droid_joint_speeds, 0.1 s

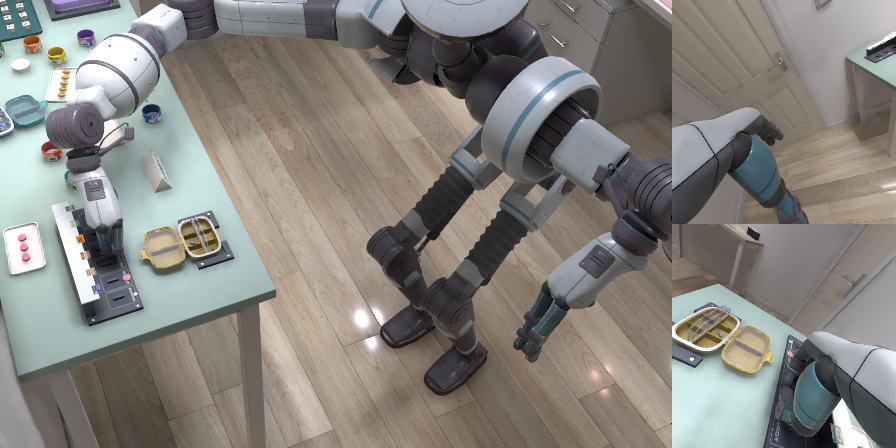R joints 115 54 -82 87 111 -60 -46, 813 -247 815, 1 3 -100, 33 94 4, 0, tips 24 45 133, 27 69 135, 9 55 89. L joints -10 71 92 132 94 -98 24, 421 511 1088, 0 0 -100, -100 0 0, 119, tips 21 14 152, 30 -130 154, 6 -130 154. Torso joints 287. Base. Camera 1146 823 2066, -44 -50 -74, -79 62 4

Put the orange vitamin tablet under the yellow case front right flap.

[0.00, 0.00, 0.00, 0.00, 0.00, 0.00, 0.00, 1.00, 0.000, 0.000, 0.000, 0.000, 0.000, 0.000, 0.000, 0.000, 0.000, 0.00, 0.00, 0.00, 0.00, 0.00, 0.00, 0.00, 0.00, 0.000, 0.000, 0.000, 0.000, 0.000, 0.000, 0.000, 0.000, 0.000, 0.000, 0.000, 0.000, 0.00]
